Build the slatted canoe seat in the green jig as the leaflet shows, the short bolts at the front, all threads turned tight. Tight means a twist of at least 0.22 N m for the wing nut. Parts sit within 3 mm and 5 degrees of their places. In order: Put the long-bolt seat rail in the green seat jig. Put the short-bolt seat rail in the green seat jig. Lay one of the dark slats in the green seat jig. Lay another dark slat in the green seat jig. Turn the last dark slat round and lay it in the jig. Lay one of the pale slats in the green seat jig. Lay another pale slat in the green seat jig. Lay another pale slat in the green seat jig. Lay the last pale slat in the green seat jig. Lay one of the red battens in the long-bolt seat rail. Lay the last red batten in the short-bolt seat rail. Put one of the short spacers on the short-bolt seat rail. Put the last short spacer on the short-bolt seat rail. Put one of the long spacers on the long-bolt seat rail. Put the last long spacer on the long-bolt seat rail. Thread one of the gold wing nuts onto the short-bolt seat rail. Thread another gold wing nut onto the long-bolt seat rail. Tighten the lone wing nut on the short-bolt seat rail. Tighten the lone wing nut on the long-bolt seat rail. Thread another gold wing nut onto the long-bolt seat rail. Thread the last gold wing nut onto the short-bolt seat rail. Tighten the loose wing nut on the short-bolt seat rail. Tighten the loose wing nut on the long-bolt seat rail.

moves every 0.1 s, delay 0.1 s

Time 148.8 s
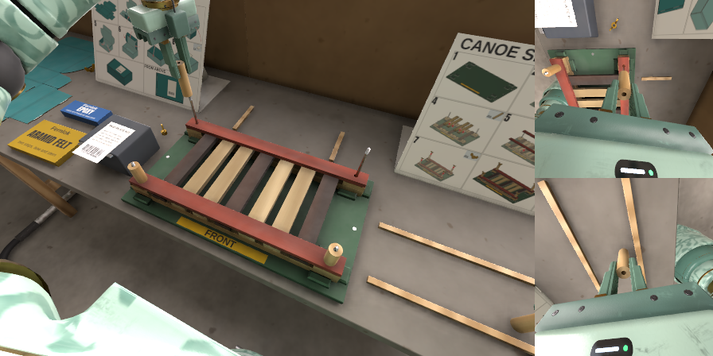C552 R604606266500600500456499410020e632551199 L454570377501600501562499578020e410539324 E525552

L497502501
L496502501500500501500
L496502500
L496502499
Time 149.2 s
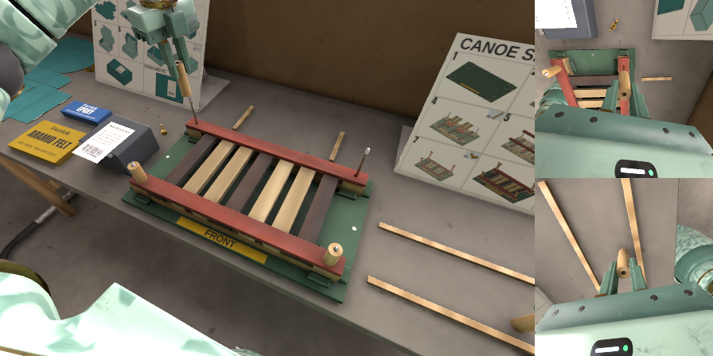C552 R604606266500600500456499410020e632551199 L453570377501600501562498578020e409539324 E525552

L497502498
hold
L499502497
hold
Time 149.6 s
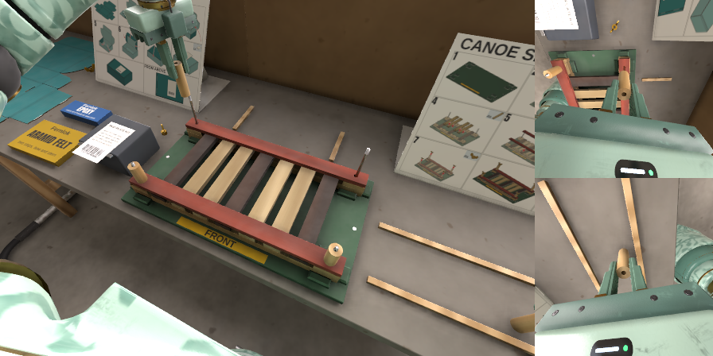C552 R604606266500600500456499410020e632551199 L453570377501600502562498578020e409539323 E525552

L500502497
L501502497
L502502498
L503502499
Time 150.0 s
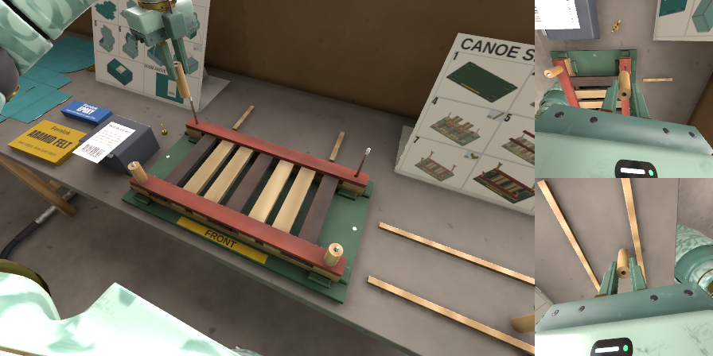C552 R604606266500600500456499410020e632551199 L453570376500600502562498578020e408539323 E525552

L504502500
L503502501
L500502502
hold
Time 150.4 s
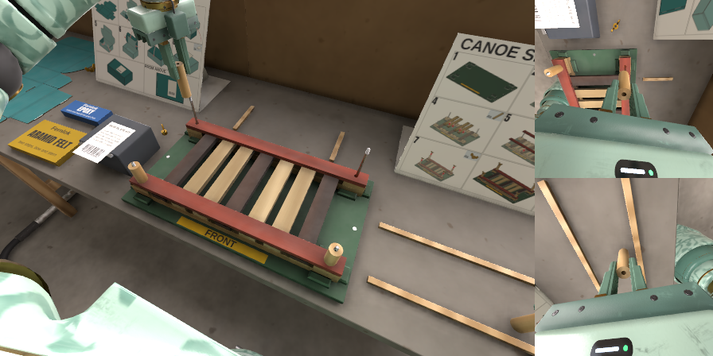C552 R604606266500600500456499410020e632551199 L453570376500600501562499578020e409538324 E525552

L499502501
L499502501
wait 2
L499498501
L499495501
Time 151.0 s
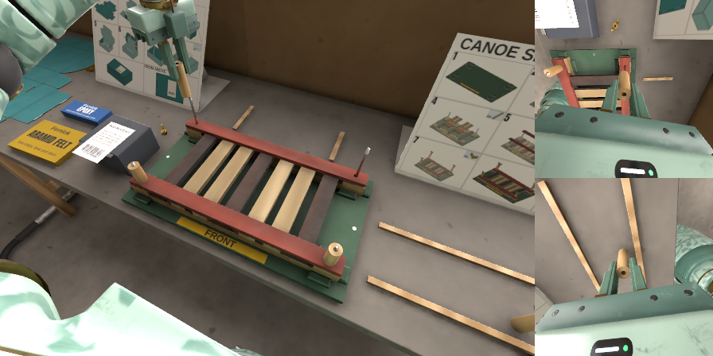C552 R604606266500600500456499410020e632551199 L453570377500600501562499578020e409538324 E525552

L500494500
hold
hold
hold
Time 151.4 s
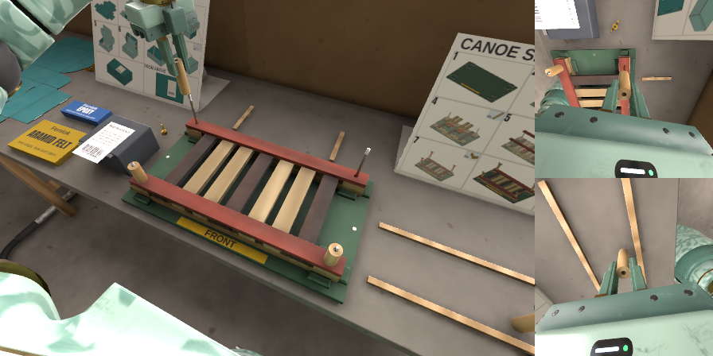C552 R604606266500600500456499410020e632551199 L453569377500600501562499578020e409537324 E525552

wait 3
L501500499
L503501499
L504503500
L503504500
L501505500
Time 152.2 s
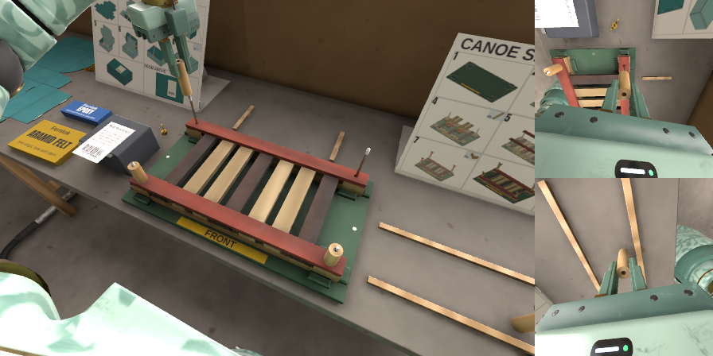C552 R604606266500600500456499410020e632551199 L454570377500600501562499578020e410538324 E525552

L500505499
L499506499
hold
L500502500
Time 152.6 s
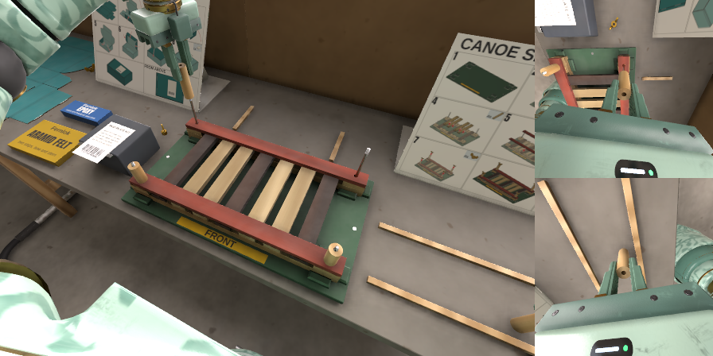C552 R604606266500600500456499410020e632551199 L455572377500600501562499578020e410539324 E525552

L500502500
L500504500
L499504500
L499505500
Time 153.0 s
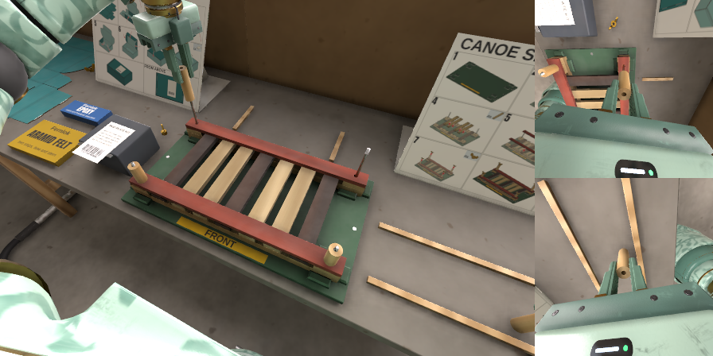C552 R604606266500600500456499410020e632551199 L455573377500600501562499578020e410540324 E525552

hold
L499504500
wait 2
L499500499
L500496499
